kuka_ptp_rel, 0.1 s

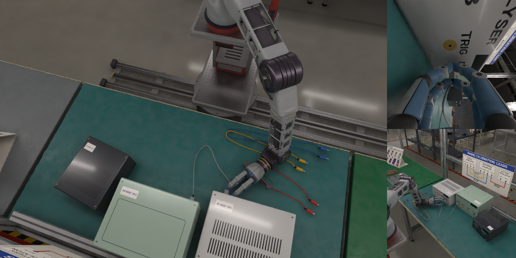R joints -38 91 70 74 -83 -18, 845 220 50, 83 -56 -2, 1 -2 100, 0, tips 18 -2 147, 18 7 148, -18 8 146, -18 -7 147. Torso joints 564. Base. Camera 1059 191 1092, -37 -17 -91, -31 95 -6

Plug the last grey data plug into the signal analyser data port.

PTP_REL {A1 0.09, A2 0.11, A3 -0.37, A4 -0.05, A5 0.10, A6 -0.24}
